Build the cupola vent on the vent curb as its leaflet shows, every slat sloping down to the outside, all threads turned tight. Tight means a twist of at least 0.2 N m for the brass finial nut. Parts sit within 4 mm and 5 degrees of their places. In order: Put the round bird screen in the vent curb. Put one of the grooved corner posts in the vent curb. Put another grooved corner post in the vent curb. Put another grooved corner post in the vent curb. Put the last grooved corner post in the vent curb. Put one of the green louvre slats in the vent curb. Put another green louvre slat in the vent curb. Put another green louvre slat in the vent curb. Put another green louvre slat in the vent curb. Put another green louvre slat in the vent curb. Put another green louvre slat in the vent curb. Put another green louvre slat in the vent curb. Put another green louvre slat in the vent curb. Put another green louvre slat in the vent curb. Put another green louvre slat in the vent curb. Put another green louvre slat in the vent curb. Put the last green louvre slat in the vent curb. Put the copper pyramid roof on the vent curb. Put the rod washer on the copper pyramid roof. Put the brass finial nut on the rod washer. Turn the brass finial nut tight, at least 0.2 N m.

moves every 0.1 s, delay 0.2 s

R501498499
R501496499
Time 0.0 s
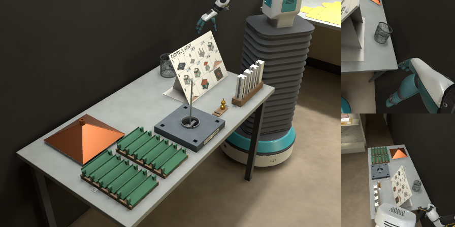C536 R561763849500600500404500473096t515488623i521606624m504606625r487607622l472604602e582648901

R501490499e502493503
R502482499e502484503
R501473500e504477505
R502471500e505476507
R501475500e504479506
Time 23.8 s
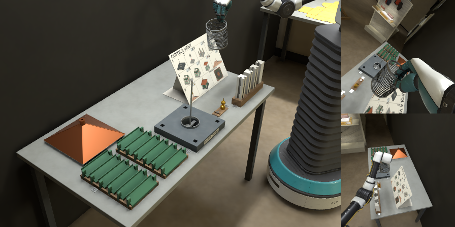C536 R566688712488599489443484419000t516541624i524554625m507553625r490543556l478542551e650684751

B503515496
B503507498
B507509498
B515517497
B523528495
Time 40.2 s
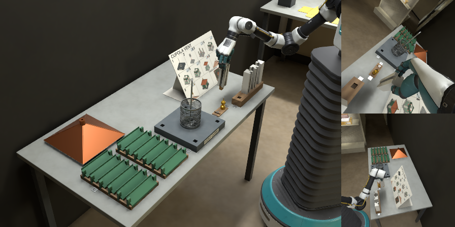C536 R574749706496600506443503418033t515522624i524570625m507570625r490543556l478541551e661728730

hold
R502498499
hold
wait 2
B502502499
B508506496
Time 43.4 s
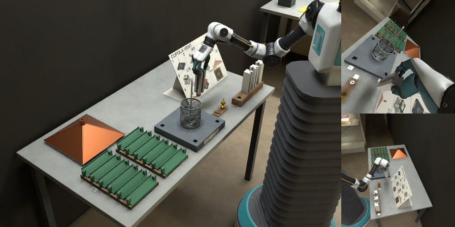C536 R541749688497600507430503429033t515522624i525570625m507570625r490543556l478541551e631728697

R475498485498495499500
R467499479497493498500
R466502477497493498500
R472506479498494499500
R483510486499496500500
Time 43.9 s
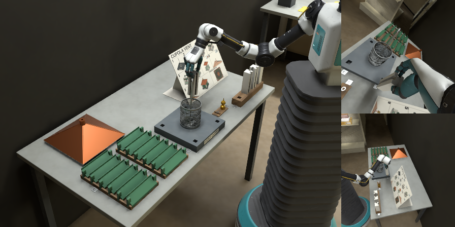C536 R528749681499600502437502422033t515522624i525570625m507570625r490543556l478541551e616722686

R493512492
R498510498
R501506499
R501502499
R501501498
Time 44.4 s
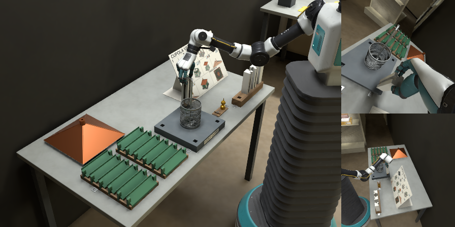C536 R523755677500600501440501420033t515522624i525570625m507570625r490543556l478541551e612720682

hold
R501498499
hold
hold
hold
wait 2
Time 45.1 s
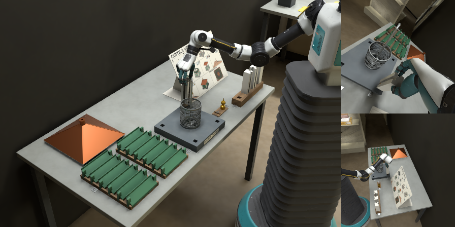C536 R523756677499600501440501420033t515522624i525570625m507570625r490543556l478541551e612720682

R502497500
hold
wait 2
R502500498
R502502497
R502504497
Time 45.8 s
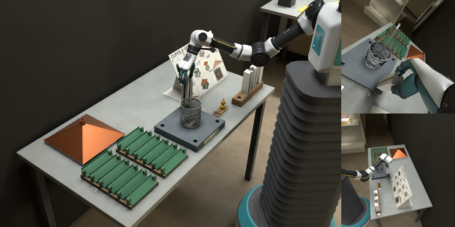C536 R523756677499600501440501420033t515522624i525570625m507570625r490543556l478541551e612720682

R502505498
R502505499
R501504499
hold
R502502499501500500500
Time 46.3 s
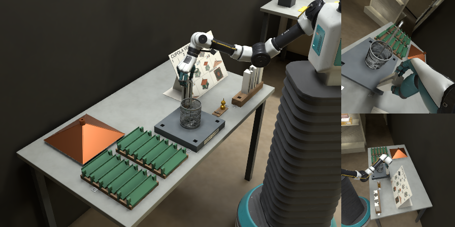C536 R523758677499600502440501420033t515522624i525570625m507570625r490543556l478541551e613721681

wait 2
R502501499
R502499499
R502496499
R502494499
R501493499
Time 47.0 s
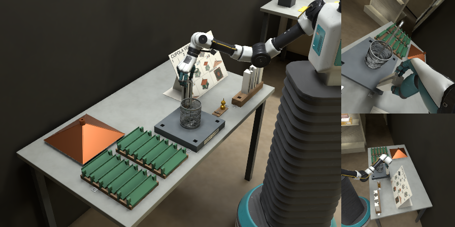C536 R523758677499600502440501420033t515522624i525570625m507570625r490543556l478541551e613721681

R501493499
hold
R501496500
hold
R501497499
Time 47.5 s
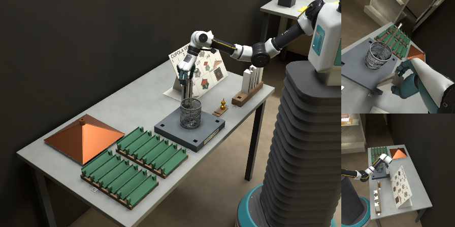C536 R523756677499600502440501420033t515522624i525570625m507570625r490543556l478541551e613721681

hold
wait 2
R501500499500501500500
R501502498
R501504498500501501500
R501504499
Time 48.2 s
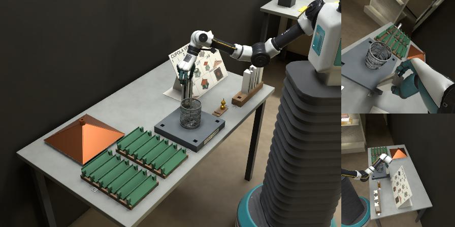C536 R523756677499600502439501421033t515522624i525570625m507570625r490543556l478541551e612721681

R501503499
R501502499
hold
R501499499
hold
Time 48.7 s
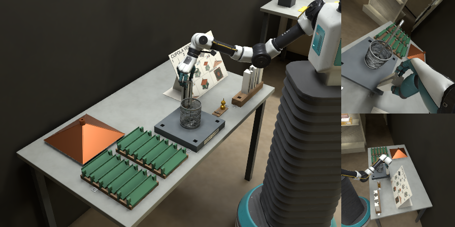C536 R523759676498600502439501421033t515522624i525570625m507570625r490543556l478541551e613721681

hold
R501503499t503520495i499492498m499488496
R501508499
R502511499
R501509499
R501506499
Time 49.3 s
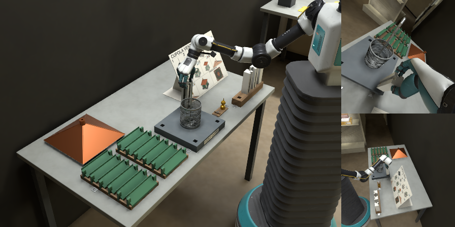C536 R523762676498600502439501421033t516522624i525570625m506570625r490543556l478541551e613722681

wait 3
Rt501510498i499496499m500494498
Rt501500500i500499500m500499500
Rt500498500i500502500m500502500
R501499499t500496500i500504500m500504500
Rt500494500i500509500m500509500r500499502l500499502
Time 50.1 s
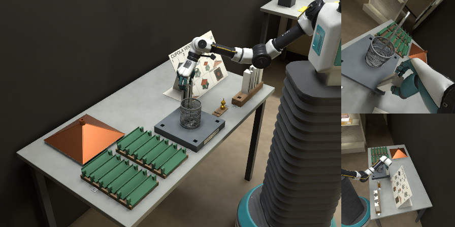C536 R523765676498600502439501421035t515520625i525570625m506570625r490543556l478541551e614722680

Rt500494500m500508500r500500504l500499504
Rt500497500i499505500m500505500r500499503l500499503
Ri499501500m500501500r500498506l501499505
R501495499r500498505
R501491499r500500504l501499504
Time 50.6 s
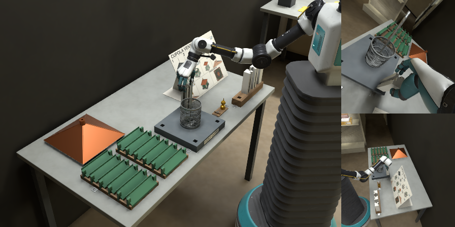C536 R523765676498600502439501421050t515514624i524579625m506579625r490542559l478540555e614722680

R502483501500499500500r500500502l500500502
R503476504r500500502
R508474514500497499500l500500501
R514479528499495498500
R520486542499492497500
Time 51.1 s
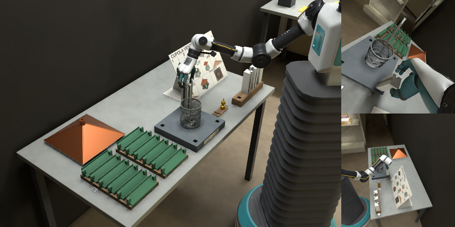C536 R524758678498600502440501420049t515515624i524579625m506579625r490541565l478539559e614721684

R526493552499490497500
R530496557499490498500
R531497558499490498500
R532496557500491498500
R533495556500492498500
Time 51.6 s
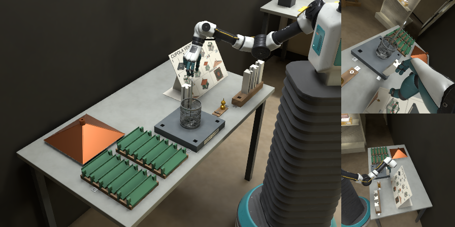C536 R536753702502600501452502412049t515515624i524579625m506579625r490541566l478539560e620715705

R534495554499493499500
R535495555499494500500
R536494554499495500500
R537493554500495500500
R537493552500496501500
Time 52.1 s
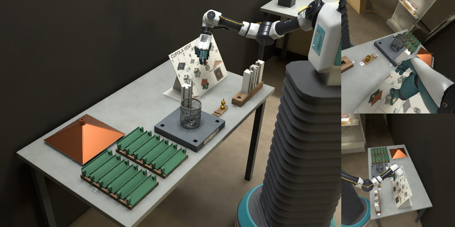C536 R553752732503600500465501406049t515515624i524579625m506579625r490541566l478539560e629705724

R536493549500497502500
R531494540500498502500
R523495527
R514496515
hold
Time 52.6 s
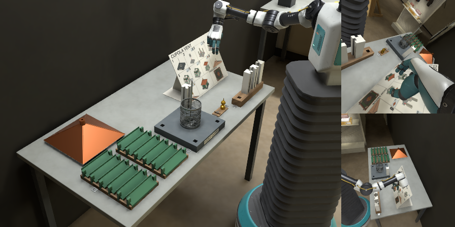C536 R569750755501600499470500405049t515515624i524579625m506579625r490541566l478539560e636697733

hold
hold
hold
hold
hold
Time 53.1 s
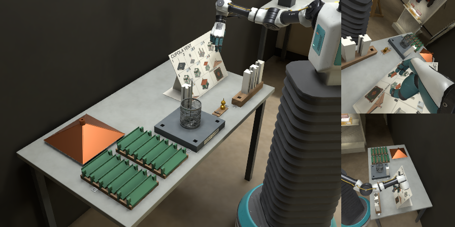C536 R572749760501600500470500405049t515515624i524579625m506579625r490541566l478539560e637695734

hold
R502498497
hold
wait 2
B499503496
B497513484
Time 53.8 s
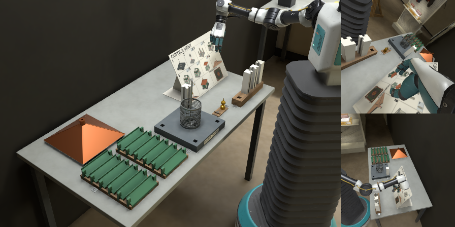C536 R572749759501600500470500405049t515515624i524579625m506579625r490541566l478539560e637695734

R502497497 B495526468
R504494494501500501500 B492538452
B490547440
B490553434
R503498496 B490554433
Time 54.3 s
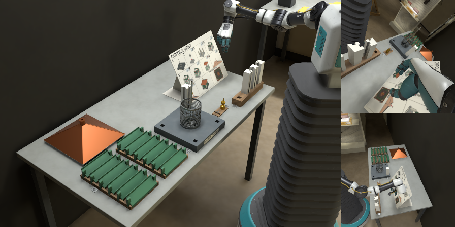C536 R590750758501600500460500408049t515515624i524579625m506579625r490541566l478539560e658695723

B491550438
B492541448
B494531460
B496518476
hold
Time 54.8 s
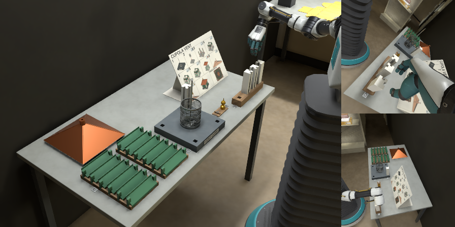C536 R626748746500600500442500419049t515515624i524579625m506579625r490541566l478539560e680695703

R499500503
hold
hold
hold
hold
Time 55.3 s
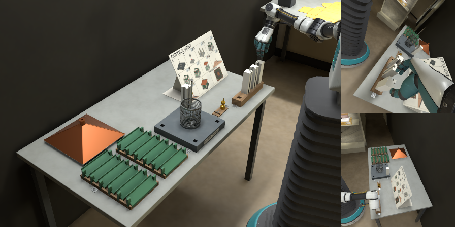C536 R632750745500600499438499421049t515515624i524579625m506579625r490541566l478539560e684695698

hold
hold
hold
hold
R499501498
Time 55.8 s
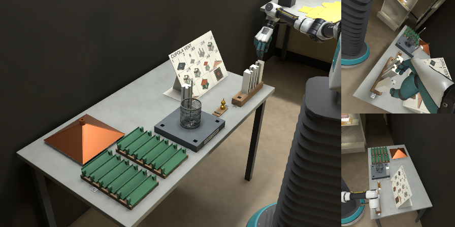C536 R632749744500600500439500421049t515515624i524579625m506579625r490541566l478539560e684695698

R497504498
R496509498500499500500
R496513499
R498512498
R500508498
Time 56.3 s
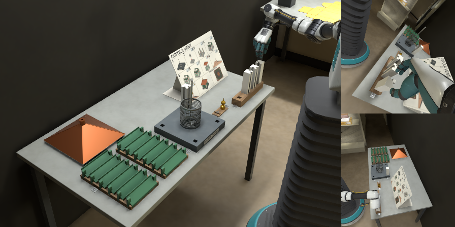C536 R630753745500600500439500421049t515515624i524579625m506579625r490541566l478539560e679696697

R501504498
hold
hold
hold
hold
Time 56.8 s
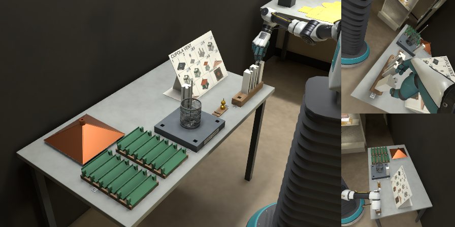C536 R630757745500600499439500420049t515515624i524579625m506579625r490541566l478539560e676697696

hold
R502498497
hold
hold
R501497497
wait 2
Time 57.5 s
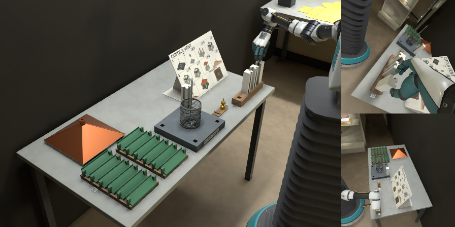C536 R630757745500600500439500421049t515515624i524579625m506579625r490541566l478539560e677697696

R500503497
R500509496501501501500
R499514496
R501516498
R500513498500500500500
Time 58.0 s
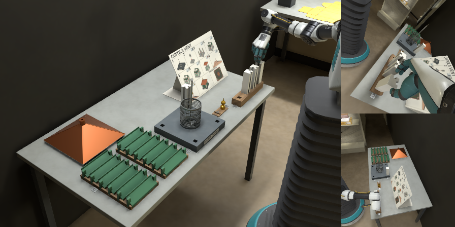C536 R630759745500600500439500421049t515515624i524579625m506579625r490541566l478539560e676698696

R501509497
R501503496
hold
hold
hold
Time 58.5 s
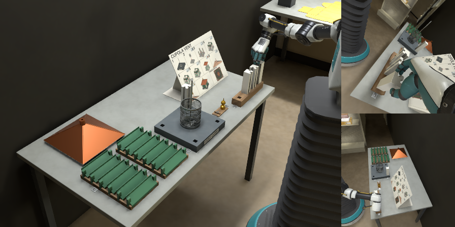C536 R630766745500600500439500421049t515515624i524579625m506579625r490541566l478539560e670697695

hold
hold
R501497496
hold
hold
hold
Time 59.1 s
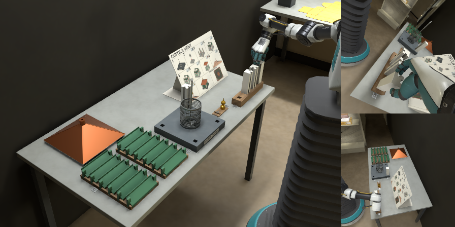C536 R630765745500600500439500421049t515515624i524579625m506579625r490541566l478539560e671698695

Rt500505500i500495500m500495500
hold
Rt500505500i500495500m500495500
Rt500504500i500495500m500495500
Rt500504500i500495500m500495500
Rt500504500i500495500m500495500
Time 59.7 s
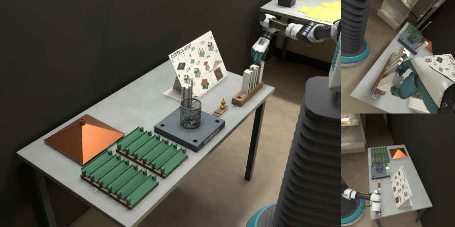C536 R630765745500600500439500421038t515520625i524573625m506573625r490541566l478539560e671698695

Rt500501500i500501500m500499500
Rt500509498i500497499m500497498r500500499l500500499
Rt501516496i499494498m500494497r500500497l501500497
Rt501521495i499490498m499490497
R501495497r500500497
R501491497i499490498m499489497r500500497l501500498
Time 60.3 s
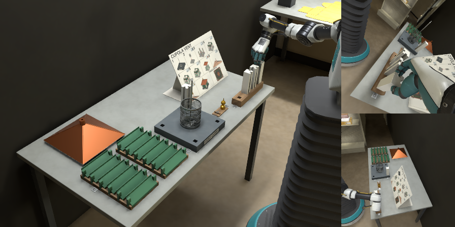C536 R630765745500600500439500421034t515522624i524571625m507571625r490541565l478539559e671698695

R502484497l501500498
R502477496r500500497l500500498
R502473497m500490497r500500497l500500498
R501476497
R501483497r500501497l500501498
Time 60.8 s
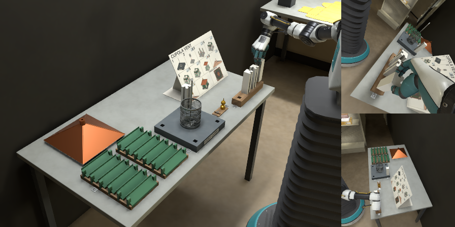C536 R630759745500600500439500421033t515522624i524570625m506570625r490540560l479539555e678698696

R501491497
hold
Rr499501499l500501499
hold
hold
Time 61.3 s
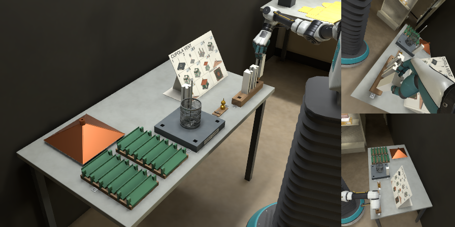C536 R630754745500600500439500421033t515522624i524570625m506570625r490541557l479540552e681697697

Rr500501499l500501499
hold
R500498498
hold
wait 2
R494494500503501501500
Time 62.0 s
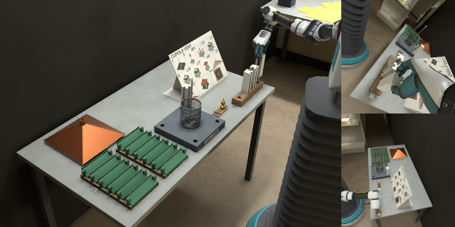C536 R630754745500600500439500421033t515522624i524570625m506570625r490543556l478542551e680697697

R485491501505501502500
R472488499508501503500
R460487494509501504500
R454489483506500504500
R452493471502498503500
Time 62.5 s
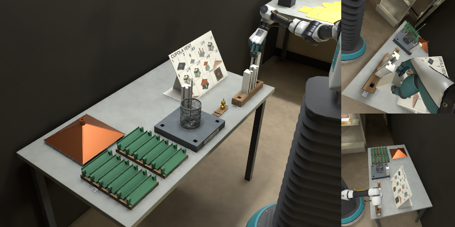C536 R619751745496599510437505422033t515522624i524570625m506570625r490543556l478542551e677698696

R455497460498497501500
R460499453495497500500
R466500448494497498500
R471500445493497496500
R476500442493496494500
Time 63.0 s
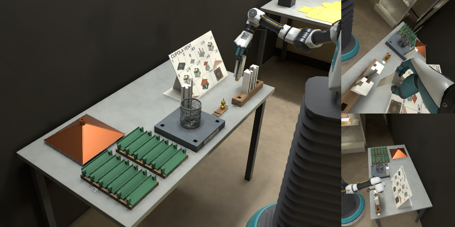C536 R596750726494600506441501419033t515522624i524570625m506570625r490543556l478542551e666706688

R480499441493496492500
R482499439494497491500
R483498439495497492500
R482498439498498494500
R480497440500499496500
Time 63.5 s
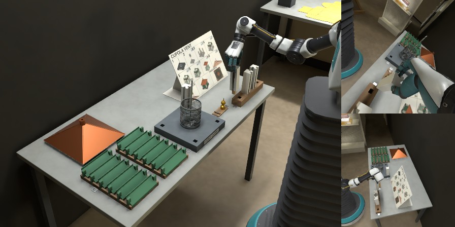C536 R585751695508600495446500416033t515522624i524570625m506570625r490543556l478542551e656716675

R476496440501501500500
R473496443502502503500
R472496444503503505500
R472496444503504507500
R475498450503504507500
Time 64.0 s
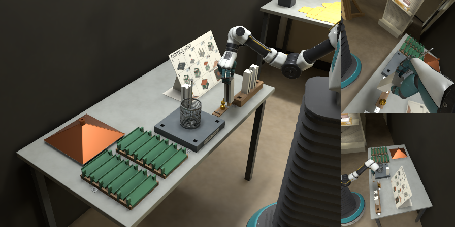C536 R572750665507600497444502417033t515522624i524570625m506570625r490543556l478542551e646725654

R479501458502504506500
R487508472501503504500
R494513484501502503500
R498512493
R500507497
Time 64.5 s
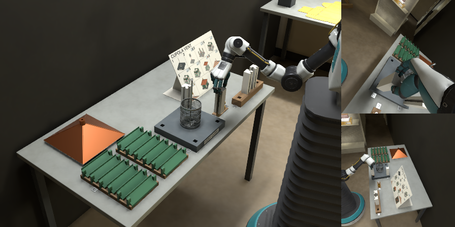C536 R563753647499600500439499420033t515522624i524570625m506570625r490543556l478542551e643729636

R501503499
R501501499
hold
hold
hold
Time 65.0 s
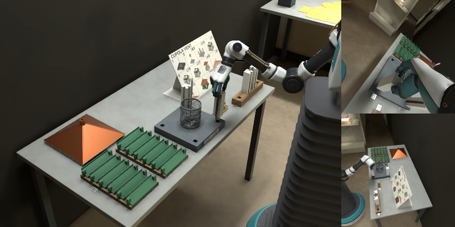C536 R562756647498600500439499421033t515522624i524570625m506570625r490543556l478542551e643729635

hold
hold
R500498500
hold
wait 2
R502500498
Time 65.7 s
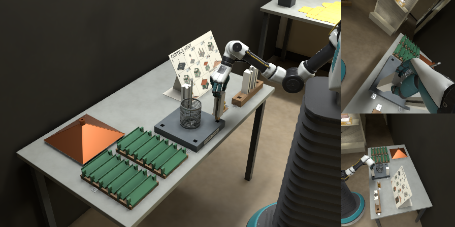C536 R562756647498600500439499421033t515522624i524570625m506570625r490543556l478542551e643729635

R502502498
R502505498
R501505498501500501500
R501505498
R501503498
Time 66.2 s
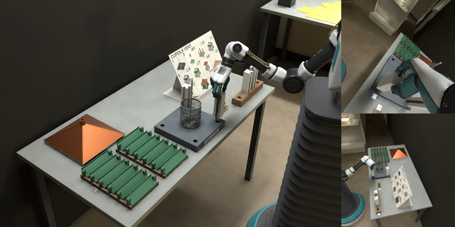C536 R563758647498600500439499421033t515522624i524570625m506570625r490543556l478542551e644730635

R501502499
hold
hold
hold
R501503499
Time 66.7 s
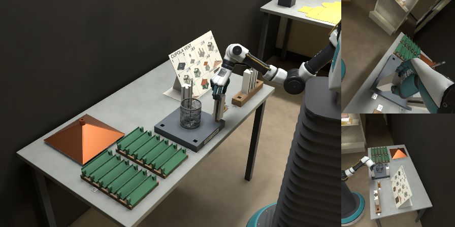C536 R563760647497600501439499421033t515522624i524570625m506570625r490543556l478542551e645730634

R501508499
R501511499
R500509499500500500500
R500505499
R501501499
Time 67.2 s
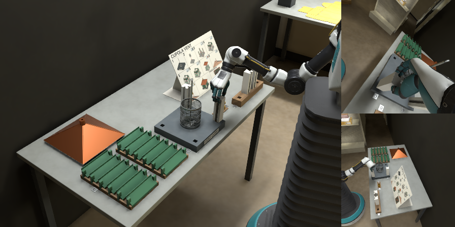C536 R563764647497600501439499421033t515522624i524570625m506570625r490543556l478542551e646731634

R501499499
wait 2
Rt501510498i499495499m500495498
Rt500501500i500499500m500499500
Rt500498500i500502500m500502500
Rt500496500i500504500m500504500
Rt500493500i500508500m500509500r500499502l500499501
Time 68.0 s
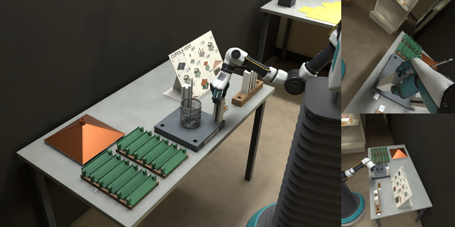C536 R563765647497600501439499421035t515521625i523571625m506571625r490543556l478542551e646731634

Ri500507500m500507500r500497503l501498505
Rt500496500r500498506l500499503
Rt500499500i500501500m500501500r500499504l501499506
R501496499r500500503l501499504
R501492499r500500502
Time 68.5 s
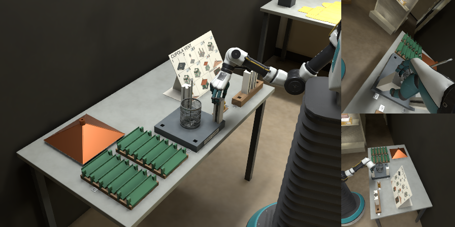C536 R563765647497600501439499421050t515514625i524579625m506579625r490540560l478540554e646731634

R501485500500501500500t500501500r500500502l500499502
R502477502500503500500r500500502
R507475509500507499500r500500502l500500501
R514478520500514499500r500500502
R520485532499522498500r500500502
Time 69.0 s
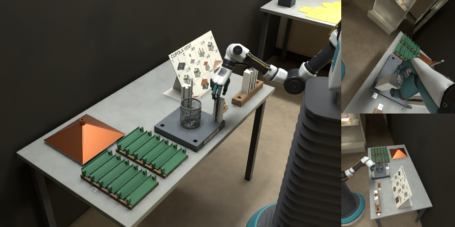C536 R564757649498600501435499424049t515515625i524579625m506579626r490540564l478539559e646731636

R526490542499529498500
R530495547499533498500
R533496548500534499500
R534495548500533499500
R534494549500533500500
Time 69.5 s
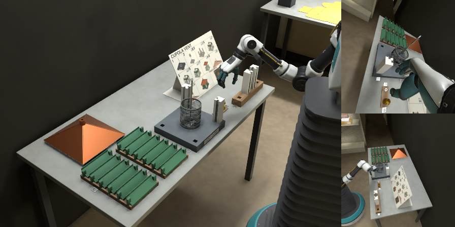C536 R577753671501600500406501465049t515515625i524578625m506579626r490540566l479539559e665735651

R534494550500533500500
R535495549500533500500
R536495550500533500500
R536494550500532500500
R533496546501529500500
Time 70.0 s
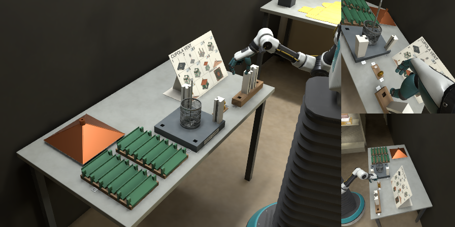C536 R596751697501600499403501524049t515515625i524578625m506579626r490540566l479539559e692727672

R528500540501525500500
R521506529501519500500
R512512518501512500500
R506514508501506500500
R501511502
